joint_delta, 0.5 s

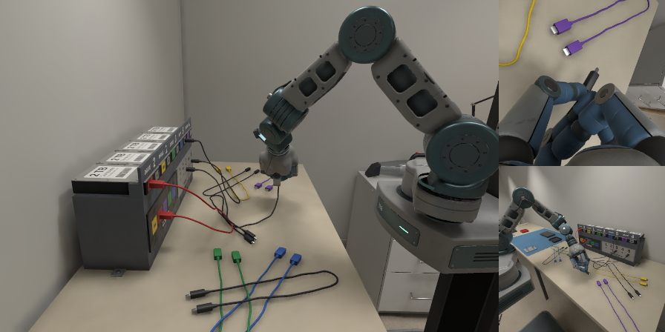R joints -61 91 37 108 41 17 145, 397 -245 82, -16 -63 -76, -97 24 0, 0, tips 0 -5 155, -23 0 95, 0 9 155, 16 0 125. Torso joints 581. Base. Camera 574 665 434, -9 -94 -33, -100 8 3

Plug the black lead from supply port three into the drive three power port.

R461538417563409407346500t500515490i499500503m500482489r504500495 B500500500
